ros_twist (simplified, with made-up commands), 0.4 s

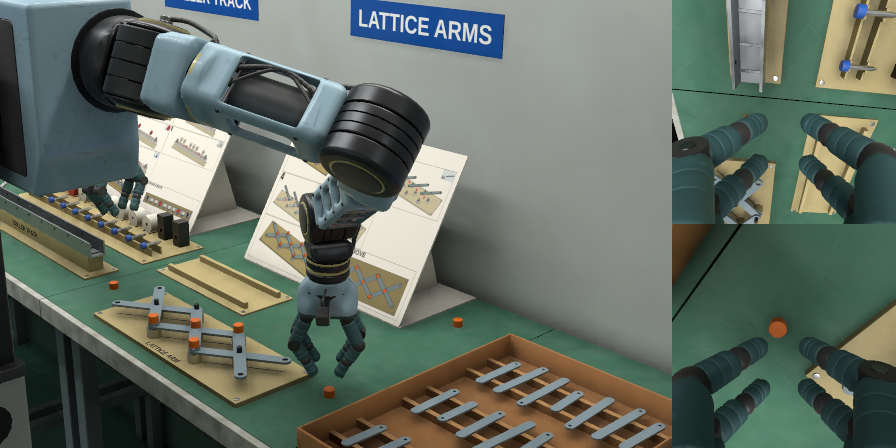R 317 -253 45, 4 6 -100, -70 71 1, 22, tips 19 -19 131, 19 19 131, -19 19 131, -19 -19 131. L 328 334 131, 2 -14 -99, 100 9 0, 23, tips 19 20 131, 19 -20 131, -19 -20 132, -19 20 131. Base. Camera -491 -1167 662, 63 70 -32, 74 -67 1

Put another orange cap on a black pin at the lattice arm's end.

right_twist: {linear: {x: 0.003, y: -0.002, z: -0.002}, angular: {x: 0.00, y: 0.00, z: 0.00}}
right_gripper: {position: 0.022}
right_thumb: {thumb_x: 0.000, thumb_y: 0.000, thumb_z: 0.000}
right_index: {index_x: 0.000, index_y: 0.000, index_z: 0.000}
right_middle: {middle_x: 0.000, middle_y: 0.000, middle_z: 0.000}
right_ring: {ring_x: 0.000, ring_y: 0.000, ring_z: 0.000}
left_twist: {linear: {x: 0.000, y: 0.000, z: 0.000}, angular: {x: 0.00, y: 0.00, z: 0.00}}
left_gripper: {position: 0.023}
left_thumb: {thumb_x: 0.000, thumb_y: 0.000, thumb_z: 0.000}
left_index: {index_x: 0.000, index_y: 0.000, index_z: 0.000}
left_middle: {middle_x: 0.000, middle_y: 0.000, middle_z: 0.000}
left_ring: {ring_x: 0.000, ring_y: 0.000, ring_z: 0.000}
cmd_vel: {linear: {x: 0.000, y: 0.000}, angular: {z: 0.000}}
